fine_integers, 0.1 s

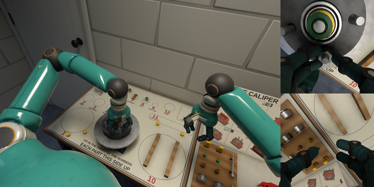R 423 -267 210, 0 0 -100, 55 84 0, 28, tips 0 -23 145, 12 22 146, -12 22 146. L 359 30 131, -1 1 -100, 57 -82 -1, 14, tips 0 15 145, 12 -17 146, -12 -14 146. Base. Camera 24 -195 710, 68 28 -67, 42 -91 5
42346,-26666,21043,-8975,-30068,61,2794,0,-2280,14529,1152,2247,14645,-1151,2201,14633,35916,3017,13091,-29858,-9413,52,1357,0,1490,14515,1151,-1719,14646,-1151,-1437,14602,0,0,0

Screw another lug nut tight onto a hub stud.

42350,-26654,21057,-8975,-30068,63,2831,0,-2208,14544,1152,2184,14588,-1151,2193,14624,35822,3022,13091,-31226,-2183,11,0,0,790,14215,1152,-1119,14446,-1151,-937,14402,0,1,0
